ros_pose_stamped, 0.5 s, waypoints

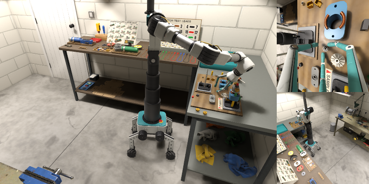R 522 -170 878, -35 36 -87, 60 -62 -50, 39, tips 0 -26 200, 22 13 199, -22 13 200. Base. Camera 22 -1445 1658, -9 83 -54, 100 9 -2
pose: {position: {x: 0.5224, y: -0.1703, z: 0.8781}, orientation: {x: -0.895, y: -0.364, z: 0.099, w: 0.239}}
gripper: {position: 0.0393}
thumb: {thumb_x: 0.0000, thumb_y: -0.0262, thumb_z: 0.1996}
index: {index_x: 0.0224, index_y: 0.0129, index_z: 0.1995}
middle: {middle_x: -0.0224, middle_y: 0.0135, middle_z: 0.1998}
base: {forward: 0.0000, left: 0.0000, turn_left: 0.000}

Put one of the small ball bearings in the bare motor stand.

pose: {position: {x: 0.5226, y: -0.1701, z: 0.8655}, orientation: {x: -0.895, y: -0.363, z: 0.098, w: 0.240}}
thumb: {thumb_x: 0.0000, thumb_y: -0.0257, thumb_z: 0.1996}
index: {index_x: 0.0225, index_y: 0.0128, index_z: 0.1994}
middle: {middle_x: -0.0225, middle_y: 0.0131, middle_z: 0.1998}
base: {forward: 0.0000, left: 0.0006, turn_left: 0.000}
